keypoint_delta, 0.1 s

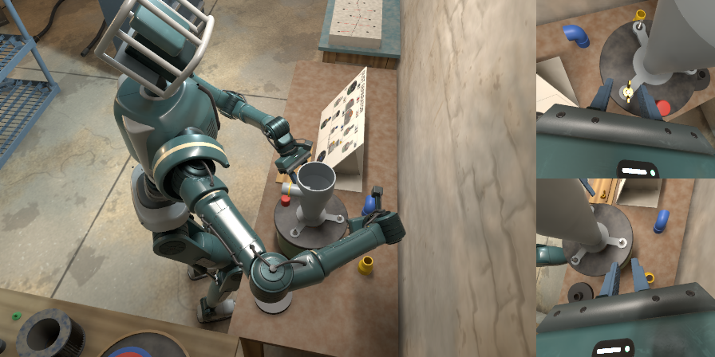R 241 944 584, -13 81 57, 98 0 21, 21. L 111 1015 779, 45 78 -44, -70 1 -71, 44. Base. Camera 1198, -1 78 62, 100 1 0

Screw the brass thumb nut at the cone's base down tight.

R500500500 L494501508500498498500498498 B500500500
